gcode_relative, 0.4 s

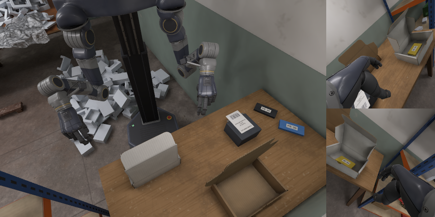R 447 -253 1033, 15 13 -98, 95 24 18, 46, tips 15 16 124, 23 77 125, 6 78 125, -10 40 66, -21 39 59. L 418 251 1031, 15 -13 -98, -96 24 -17, 79, tips 15 0 125, 24 -94 126, 6 -94 126, -10 -40 66, -21 -39 59. Base. Camera 860 39 1643, -61 6 -79, 20 98 -8

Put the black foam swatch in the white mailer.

T1 G91 G1 X0.2 Y0.3 Z0.0 A0.0 B0.0 C0.0 S46.5
T2 G91 G1 X0.2 Y0.3 Z-0.1 A0.0 B0.0 C0.0 S79.1
M100 (base) 13.8 53.5 -3.9
